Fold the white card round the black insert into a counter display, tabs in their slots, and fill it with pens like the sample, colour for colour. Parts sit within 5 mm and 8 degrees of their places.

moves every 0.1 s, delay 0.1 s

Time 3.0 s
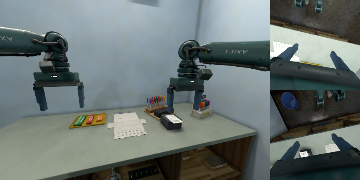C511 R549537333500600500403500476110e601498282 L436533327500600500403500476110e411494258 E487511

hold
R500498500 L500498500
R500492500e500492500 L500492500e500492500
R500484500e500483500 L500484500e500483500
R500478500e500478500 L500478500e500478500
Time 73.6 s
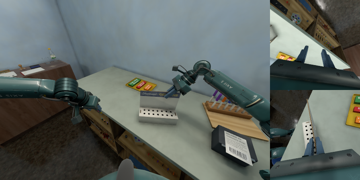C535 R544583351440580505508500600010e615561288 L446592334505590542400501509046e384518271 E496536

R500500500500500500497 L472499499e486510479
L485499500
hold
R501501500501500500506
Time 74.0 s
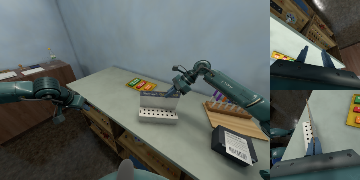C535 R544582351440580504508501600002e615561288 L433591333505591542400501509046e376523261 E496536

L500500500
hold
R500501500
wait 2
R502491501
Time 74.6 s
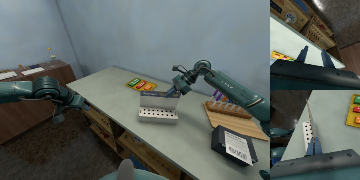C535 R544582351440580505508500600003e616561288 L433591334504591542400500509046e376523261 E496536

R506483503500500500500
R517483508500502500500
R529490512500504500500
R537495515500504500500
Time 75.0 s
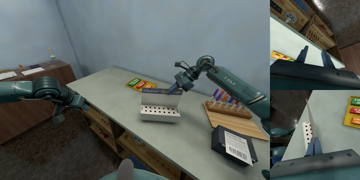C535 R548577353440580506509500600003e616559288 L433591334504591542400500509046e376523261 E496536

R539498516500505501500
R539500516500505500500
R539500516500505500500
R539500516500505500500
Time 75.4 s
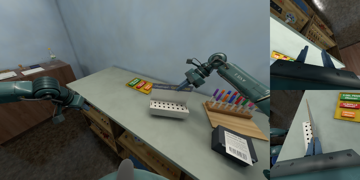C535 R564576360441580509516500599003e618557286 L433591334504591542400500509046e376523261 E496536

R538500516501505500500
R538500516501504500500
R539499516500505500500
R538499516500505499500
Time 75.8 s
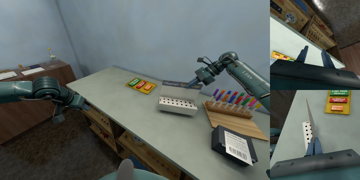C535 R581576367441580514523500597003e617555287 L433591334504591542400500509046e376523261 E496536

R537501516500505499500
R529508513
R520515508500502500500
R511516504
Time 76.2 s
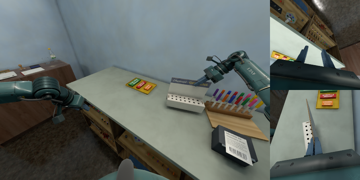C535 R596578374442580517529500596003e614551292 L433591334504591542400500509046e376523261 E496536

R503513502500501500518
R499507501
hold
hold
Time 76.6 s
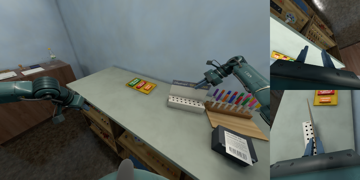C535 R599583375443580518530500595015e613552293 L433591334504591542400500509046e376523261 E496536

hold
hold
R505493498
R511484496
R514474495501500500503
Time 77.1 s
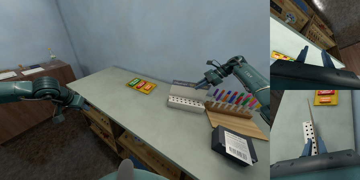C535 R599582375443580518530500595021e613552293 L433591333504591542400500509046e376523261 E496536

R514467495
R510462497
R504461499
R500467500
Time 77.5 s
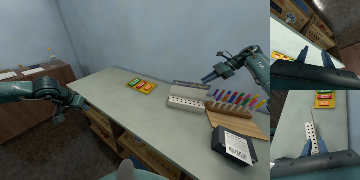C535 R605568373443580519530500595024e613544294 L433591334504591542400500509046e376523261 E496536

R500476500
R500488500
hold
R500500500
